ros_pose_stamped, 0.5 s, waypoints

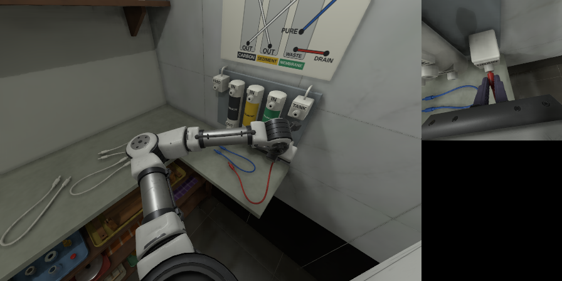R 555 -401 118, 27 -48 -84, -86 -51 2, 13. Base. Head -19 41. Camera 249 -26 555, 72 -24 -66, -32 -95 0
pose: {position: {x: 0.5550, y: -0.4012, z: 0.1175}, orientation: {x: 0.833, y: -0.474, z: 0.244, w: 0.148}}
gripper: {position: 0.0126}
base: {forward: 0.0000, left: 0.0000, turn_left: 0.000}
head: {pan: -0.324, tilt: 0.716}

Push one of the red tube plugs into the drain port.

pose: {position: {x: 0.5602, y: -0.4109, z: 0.1171}, orientation: {x: 0.834, y: -0.475, z: 0.242, w: 0.142}}
gripper: {position: 0.0000}
base: {forward: -0.0001, left: 0.0001, turn_left: 0.000}
head: {pan: -0.326, tilt: 0.717}
